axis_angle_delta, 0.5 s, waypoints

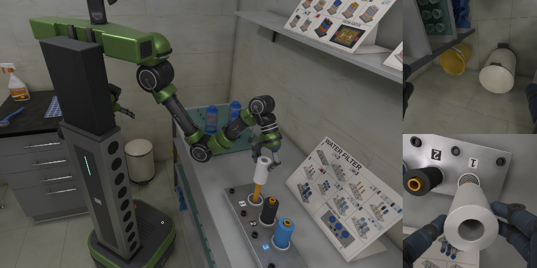R 89 -725 252, 1 2 -100, 46 89 2, 45, tips 0 -31 145, 12 31 146, -12 31 147. L 300 255 37, 41 -17 -90, -51 78 -37, 126, tips 0 75 145, 12 -74 147, -12 -74 147. Base. Camera -690 -847 883, 74 38 -56, 48 -88 4

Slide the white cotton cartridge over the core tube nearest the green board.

right position: -0.1 0.0 -6.4; gripper: 3.1; thumb: 0.0 1.5 -0.3; index: 0.0 -1.4 -0.3; middle: 0.0 -1.3 -0.3
left position: 0.0 0.0 0.0
base: 0.0 0.0 0.0
